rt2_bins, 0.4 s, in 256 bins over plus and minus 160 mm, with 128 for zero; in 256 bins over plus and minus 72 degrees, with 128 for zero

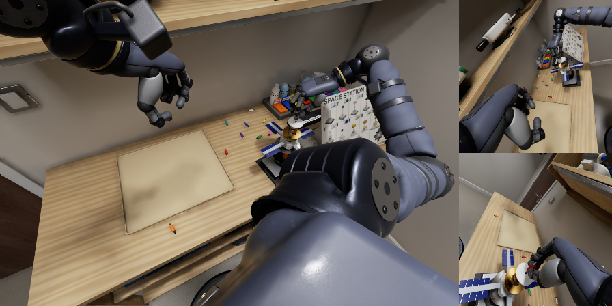R 229 -579 293, 16 11 -98, 77 61 19, 3, tips 15 37 124, 24 54 126, 7 55 125, -10 42 58, -22 41 53. L 339 -200 477, 0 0 -100, -25 97 0, 10, tips 18 -29 106, 18 -65 108, 7 -43 74, -10 -40 66, -21 -40 59. Base. Head -51 51. Camera 98 -59 695, 40 -49 -78, -78 -63 0

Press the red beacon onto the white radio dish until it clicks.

0 128 127 124 130 135 127 255 128 128 128 128 128 128 128 128 128 128 128 128 128 128 128 128 128 128 128 128 128 228 128 128 128 128 128 128 128 128 128 128 128 128 128 128 128 128 128 128 128 128
